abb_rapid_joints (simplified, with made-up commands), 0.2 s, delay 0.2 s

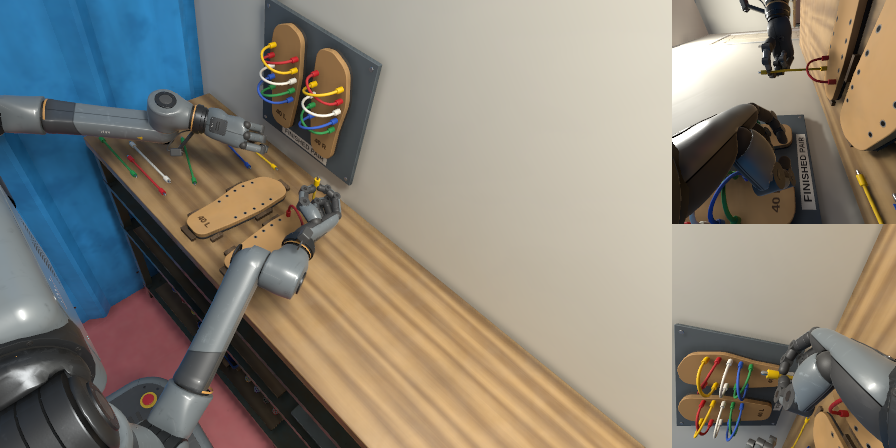R joints 4 0 -26 112 9 -26 110, 610 16 173, 41 88 25, 88 -31 -35, 0, tips 18 36 108, 24 51 109, 6 44 67, -13 40 59. L joints 11 71 -27 106 -37 11 47, 619 234 134, 86 -4 -50, -14 94 -31, 9, tips 17 -29 107, 25 -64 109, 6 -43 75, -13 -40 66. Torso joints 616. Base. Camera 166 -424 779, 51 42 -75, 75 -65 15
T_ROB_R: MoveAbsJ [4.4,0.2,-25.6,111.9,8.7,-26.3,110.0], v10, fine, tool0;
T_ROB_R: g_MoveTo 0.0;
T_ROB_R: Set_thumb [18.0,35.6,108.3];
T_ROB_R: Set_index [24.3,51.4,109.5];
T_ROB_R: Set_middle [5.6,43.8,67.1];
T_ROB_R: Set_ring [-13.3,40.3,58.9];
T_ROB_L: MoveAbsJ [10.7,71.3,-26.6,105.8,-37.0,11.2,47.3], v10, fine, tool0;
T_ROB_L: g_MoveTo 8.5;
T_ROB_L: Set_thumb [16.9,-28.6,107.3];
T_ROB_L: Set_index [25.5,-63.9,109.2];
T_ROB_L: Set_middle [5.6,-43.3,74.9];
T_ROB_L: Set_ring [-13.1,-40.2,66.4];
Set_torso [616.1];
Set_base [0.0,0.0,0.0];

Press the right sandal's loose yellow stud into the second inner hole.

T_ROB_R: MoveAbsJ [5.1,3.3,-28.7,111.7,1.7,-25.1,112.2], v80, fine, tool0;
T_ROB_R: g_MoveTo 0.1;
T_ROB_R: Set_thumb [19.1,50.3,100.1];
T_ROB_R: Set_index [23.3,37.4,99.3];
T_ROB_R: Set_middle [5.6,44.9,63.2];
T_ROB_R: Set_ring [-13.4,43.1,56.2];
T_ROB_L: MoveAbsJ [10.7,71.2,-26.6,105.8,-37.0,11.2,47.2], v10, fine, tool0;
T_ROB_L: g_MoveTo 8.3;
T_ROB_L: Set_thumb [16.8,-28.7,107.3];
T_ROB_L: Set_index [25.3,-64.1,109.1];
T_ROB_L: Set_middle [5.6,-43.6,74.5];
T_ROB_L: Set_ring [-13.4,-40.7,65.8];
Set_torso [617.0];
Set_base [-0.1,0.0,0.0];
